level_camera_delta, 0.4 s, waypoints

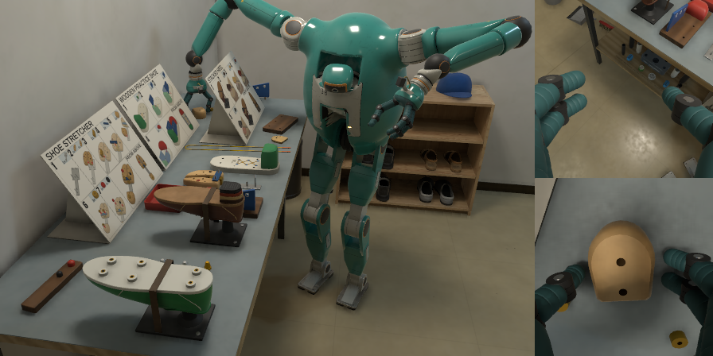R -311 808 2113, 1 100 -1, -91 0 -42, 70, tips 0 -44 146, 12 43 147, -12 42 146. L 327 559 1325, -67 64 -37, -48 1 88, 69, tips 0 44 145, 12 -42 147, -12 -42 147. Base. Camera 834, 0 48 88, 100 0 0

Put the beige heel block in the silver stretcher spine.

R501495500500500500466t500521497i500482498m500482499 L500500500500500500501t500500500i500500500m500500500 B500500500
